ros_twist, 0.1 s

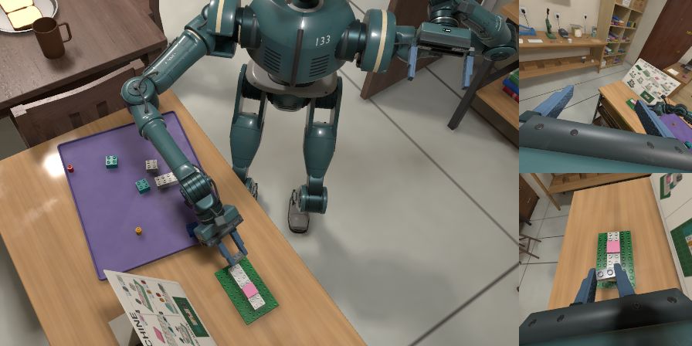R 635 -85 80, 43 55 -72, 78 -63 -2, 31. L 327 312 466, 93 -4 -36, -4 -100 2, 110. Base. Camera 1192 -32 1264, -57 -2 -82, -12 99 6

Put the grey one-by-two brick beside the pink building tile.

right_twist: {linear: {x: 0.182, y: 0.136, z: 0.008}, angular: {x: 0.01, y: 0.05, z: -0.48}}
right_gripper: {position: 0.000}
left_twist: {linear: {x: 0.000, y: 0.000, z: 0.000}, angular: {x: 0.00, y: 0.00, z: 0.00}}
left_gripper: {position: 0.110}
cmd_vel: {linear: {x: 0.000, y: 0.000}, angular: {z: 0.00}}
